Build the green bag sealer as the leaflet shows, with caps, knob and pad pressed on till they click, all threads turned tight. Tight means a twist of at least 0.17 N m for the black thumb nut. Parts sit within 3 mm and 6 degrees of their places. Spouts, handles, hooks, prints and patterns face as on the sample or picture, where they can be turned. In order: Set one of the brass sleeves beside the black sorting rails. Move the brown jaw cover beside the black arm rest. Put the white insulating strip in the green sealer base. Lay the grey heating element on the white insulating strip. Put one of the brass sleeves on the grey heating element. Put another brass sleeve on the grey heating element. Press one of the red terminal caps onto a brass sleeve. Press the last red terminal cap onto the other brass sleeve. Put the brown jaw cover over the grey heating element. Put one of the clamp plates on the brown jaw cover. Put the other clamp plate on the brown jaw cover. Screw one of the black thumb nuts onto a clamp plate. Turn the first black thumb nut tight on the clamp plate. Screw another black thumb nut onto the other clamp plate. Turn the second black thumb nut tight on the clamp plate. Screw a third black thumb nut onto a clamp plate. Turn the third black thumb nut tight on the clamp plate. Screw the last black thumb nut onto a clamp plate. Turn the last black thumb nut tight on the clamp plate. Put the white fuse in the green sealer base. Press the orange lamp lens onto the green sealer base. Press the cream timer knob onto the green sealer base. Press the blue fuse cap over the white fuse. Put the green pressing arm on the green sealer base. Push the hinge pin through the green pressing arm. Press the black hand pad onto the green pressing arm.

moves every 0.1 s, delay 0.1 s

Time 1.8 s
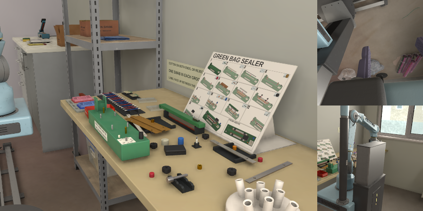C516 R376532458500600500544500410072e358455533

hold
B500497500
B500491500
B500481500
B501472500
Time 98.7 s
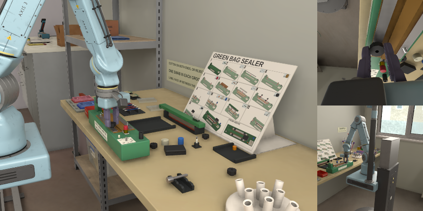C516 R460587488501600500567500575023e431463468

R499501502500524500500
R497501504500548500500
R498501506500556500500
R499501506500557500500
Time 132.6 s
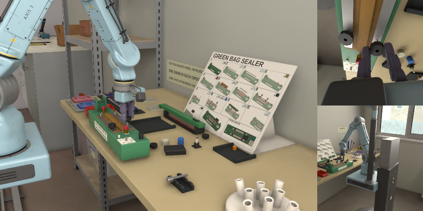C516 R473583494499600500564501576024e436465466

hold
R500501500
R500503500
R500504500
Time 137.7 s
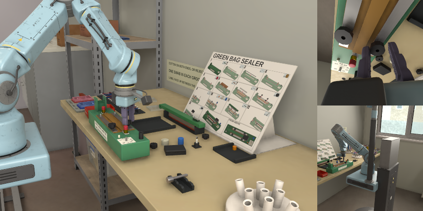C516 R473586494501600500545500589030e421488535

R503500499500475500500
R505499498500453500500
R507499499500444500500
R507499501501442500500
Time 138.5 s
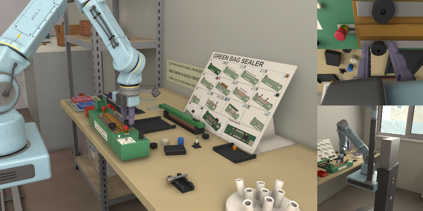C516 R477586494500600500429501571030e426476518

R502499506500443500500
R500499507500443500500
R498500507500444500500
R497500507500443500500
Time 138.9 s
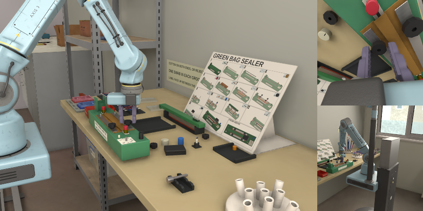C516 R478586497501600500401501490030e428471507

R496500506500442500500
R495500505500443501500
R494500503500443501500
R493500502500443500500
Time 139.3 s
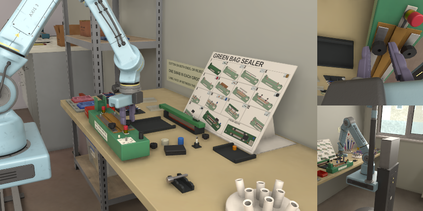C516 R477586500500600500444500417030e430468499

R493500500500444500500
R493500499500443500500
R493500498500443500500
R494500496500443500500
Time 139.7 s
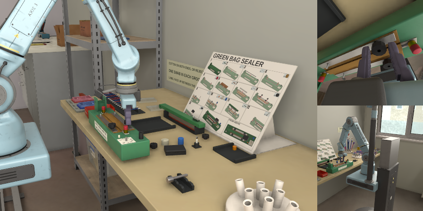C516 R474587500500600499529499404030e432466490

R495500495500443500500
R496500494500443500500
R497500493500443500500
R499500493500442500500
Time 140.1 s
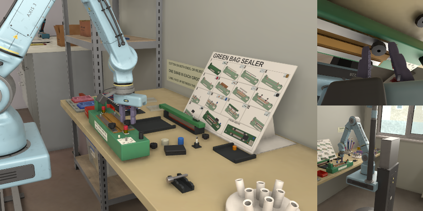C516 R471587498500600499592499461030e433465482

R501500493500443500500
R502501493500444500500
R504501493500444501500
R505500495500443501500
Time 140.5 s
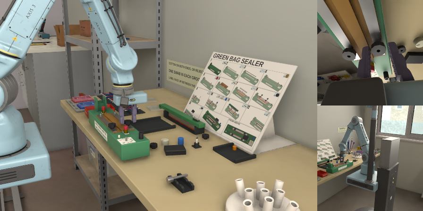C516 R471587495501600499589500546030e436466472

R506499496501442500500
R506500497501445500500
R506500500500459500500
R504500502500474500470
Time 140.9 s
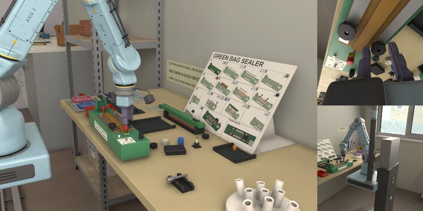C516 R473587493501600499532500595030e440468462

R501500502500487500500
hold
hold
hold
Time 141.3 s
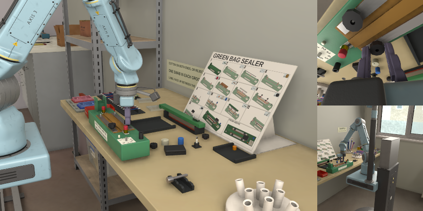C516 R475587493501600499497501600024e442469460

hold
R499501500500504500500
R497501500500524500500
R495501501500545500500
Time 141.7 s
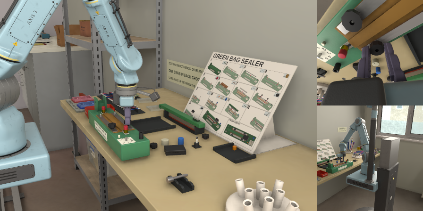C516 R475587494501600499500501600023e441469461

R495501502500553500500
R495501503500555500500
R496501505500556500500
R497501505500555500500
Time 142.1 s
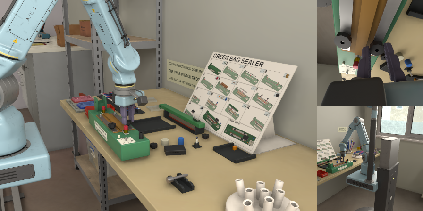C516 R473587494501600499560500580023e438467468

R498501506500555500500
R499501506500555500500
R500501507500555500500
R501501507500555500500
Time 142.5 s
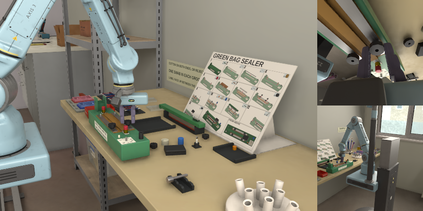C516 R472587496500600499600500497023e435465476

R503501506500556500500
R504501506500555500500
R505501505500555500500
R505501504500555500500e495503523
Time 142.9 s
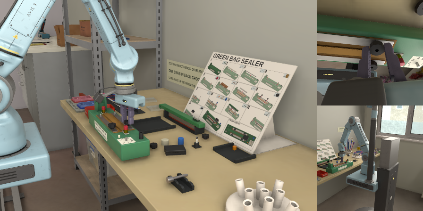C516 R473587499500600499564499423023e433466485

R506501503500556500500
R506501501500555500500
R506501500500555500500
R506501499500555500500
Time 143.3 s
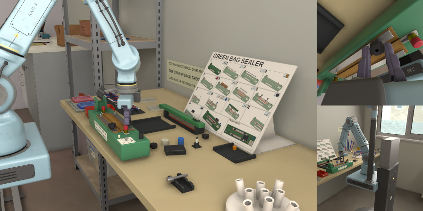C516 R475587499500600500485500401023e431467494

R506501498500556500500
R505501497500555500500
R504501496500555500500
R503501495500556500500
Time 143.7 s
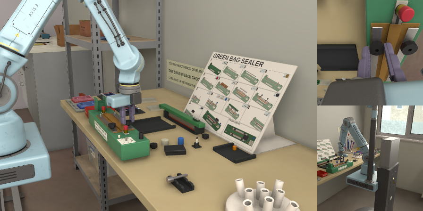C516 R477586498501600500417500445023e429469502

R502501495500555500500
R500501495500555500500
R499501495500555500500
R498501495500555500500
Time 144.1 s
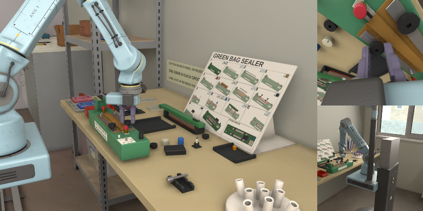C516 R477586496501600500404501527023e427472511

R497501496500555500500
R496501497500556500500
R495501498500555500500
R494501499500556500500
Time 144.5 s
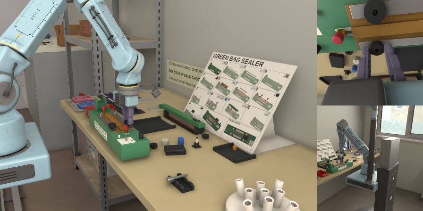C516 R476586494501600500455501590023e424478522

R494501500500556500500
R495501501500551500500
R497501501500531500500
R499501501500511500500
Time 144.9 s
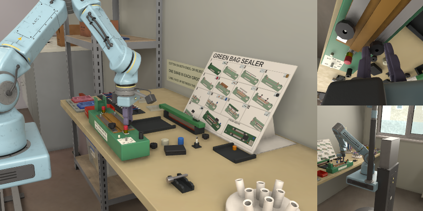C516 R474586494501600500536500593023e421487534

hold
hold
R500501500500499500510
R500501500500499500507
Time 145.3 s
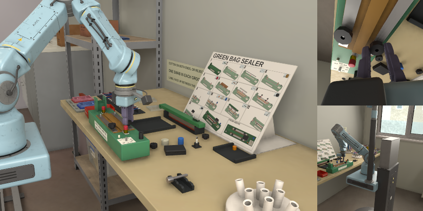C516 R473586494501600500545500589023e420488535

hold
hold
R500500501500496500500
R502500499500477500500
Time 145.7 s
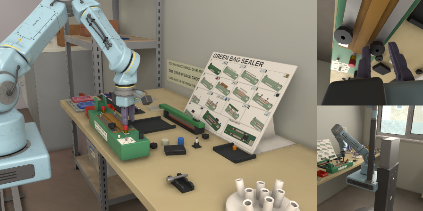C516 R473586494501600499544500590030e421488535

R505500497501455500500
R507500498501445500500
R507500500500444500500
R506500503500444500500
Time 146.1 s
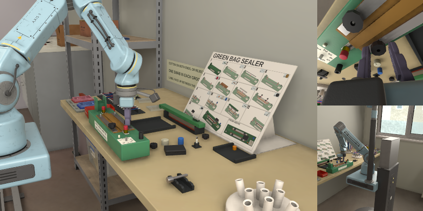C516 R475587493501600500490500599030e423481527

R506499504500444500500
R505499505500444500500
R504500506500444500500
R502500506500444500500
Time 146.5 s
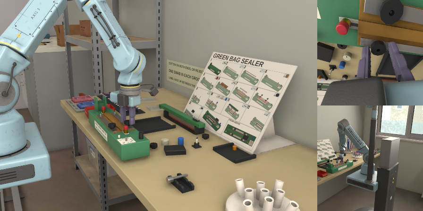C516 R477587495501600500425501566030e427475515

R501500507500444500500
R499500507500445500500
R498500506500445500500
R496500506500445500500
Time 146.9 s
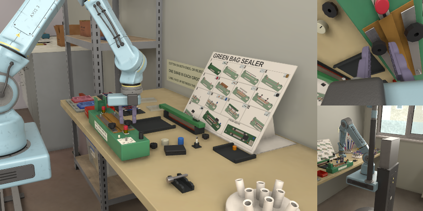C516 R478587498501600500403501475030e429471506

R495500505500445501500
R494500504500444500500
R494500502500445500500
R493500501500445500500
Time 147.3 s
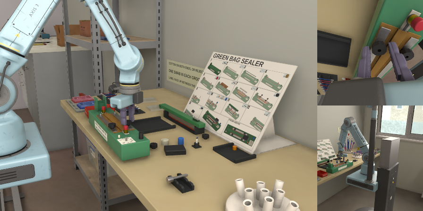C516 R476587500501600500455500410030e431468497

R493500500500445500500
R493500499500444500500
R494500497500445500500
R495500495500445500500
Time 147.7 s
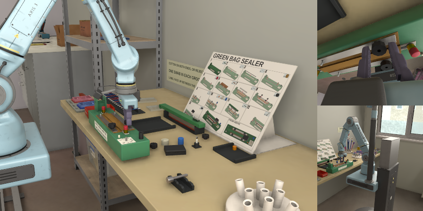C516 R473587500500600500538500408030e432466489

R495500495500444500500
R497500494500444500500
R498500493500445500500
R500500493500445500500
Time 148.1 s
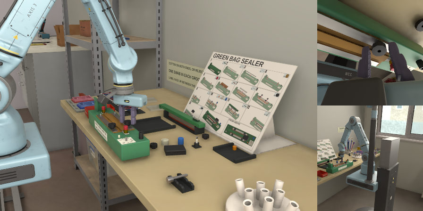C516 R471587498500600499595500469030e434465480

R501500493500445500500
R503500493500445500500
R504500494500444500500
R505500495501445500500
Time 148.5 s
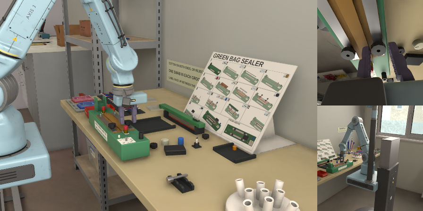C516 R472587495501600499586500551030e437466471

R506500496501445500500
R507500498500445500500
R507500500500447500500
R504500501500459501500
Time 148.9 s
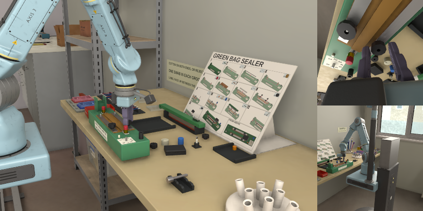C516 R474587493501600500529500596030e441468462

R502500502500474500470
R501500502500488500500
hold
R500500500500500500500
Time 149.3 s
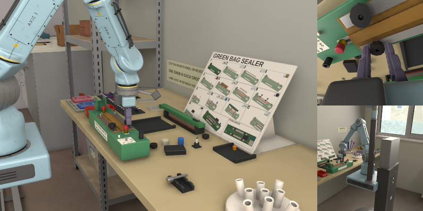C516 R475587494500600499475501597024e443470458

hold
hold
R500500500500504500500
R498501500500523500500
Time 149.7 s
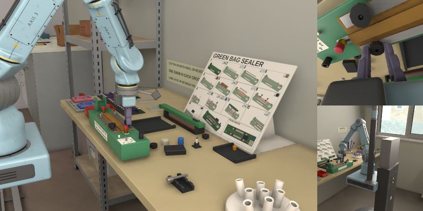C516 R475587494500600499474501597023e443470458

R496501500500544500500
R495501501500553500500
R495501502500555500500
R495501503500555500500
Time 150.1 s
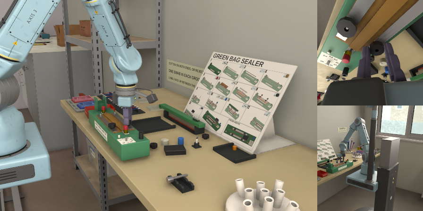C516 R474587494500600500529500596023e441468463

R496501504500555500500
R497501505500554500500
R498501506500554500500
R499501506500555500500
